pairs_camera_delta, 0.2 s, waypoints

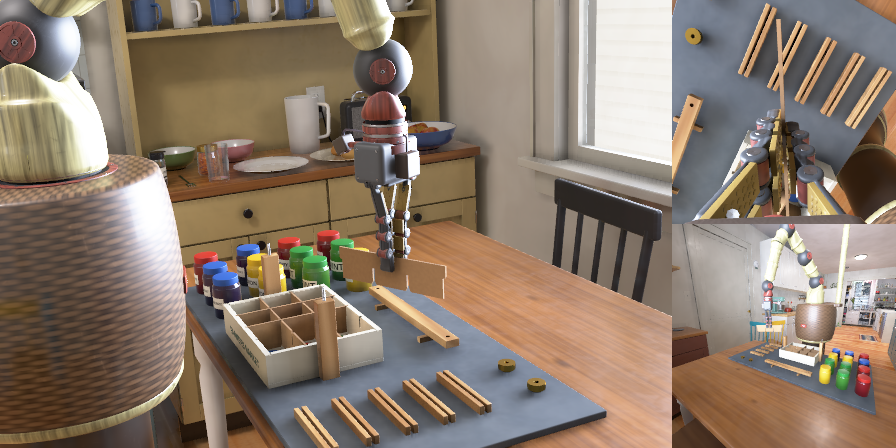R 80 51 1219, 6 96 27, -63 25 -74, 2. Camera 608, -7 -96 -26

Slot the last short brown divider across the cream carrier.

position x=-32 y=-8 z=+34 rotation rx=-0.3 ry=-9.7 rz=-2.1 grip=-2
